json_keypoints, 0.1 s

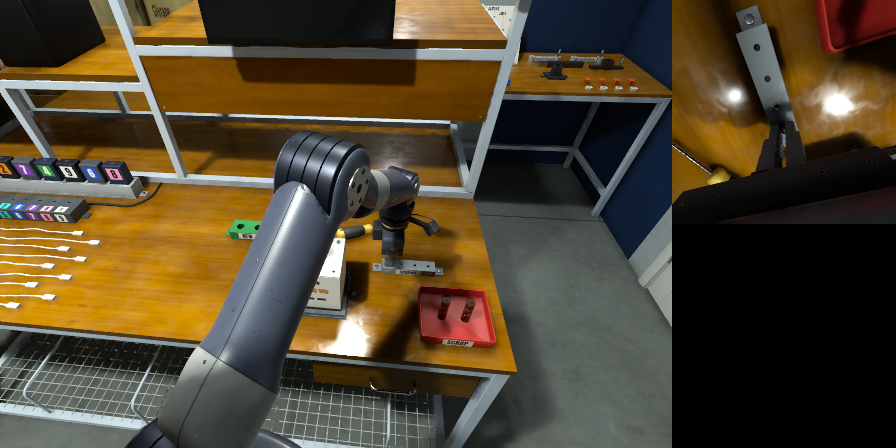R 593 -224 34, -1 2 -100, -100 -1 1, 8. Base. Camera -9 -187 710, 72 11 -68, 13 -99 -3
{"arm": {"points": [594.3, -226.2, 154.3, 606.6, -224.1, 34.2, 579.0, -224.4, 34.5]}, "base": [0.0, 0.0, 0.000]}

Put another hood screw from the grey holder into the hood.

{"arm": {"points": [594.1, -226.4, 158.4, 602.5, -224.3, 38.3, 582.5, -224.7, 38.6]}, "base": [-0.1, 0.0, 0.000]}
